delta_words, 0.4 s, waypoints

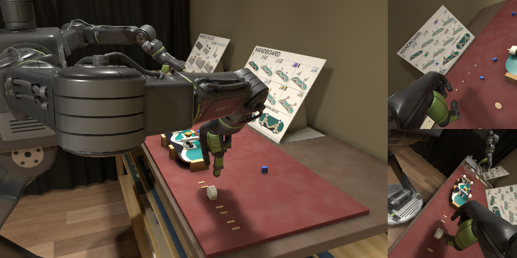R 37 335 638, -1 100 0, -34 -1 94, 22, tips 15 21 124, 15 73 125, 7 43 74, -10 40 66, -21 39 60. L -75 294 1199, 0 100 0, -100 0 0, 13, tips 18 -27 106, 18 -67 108, 6 -44 74, -10 -40 66, -21 -39 59. Base. Camera 425, 0 36 93, 100 1 0

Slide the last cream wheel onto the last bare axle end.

R right 3 down 21 near 15 tipaway 0 close 1t500501500i500500500m500500500r500500500l500500500 L right 1 tipaway 0 open 1t500500500i500500500m500500500r500500500l500500500 B500500500
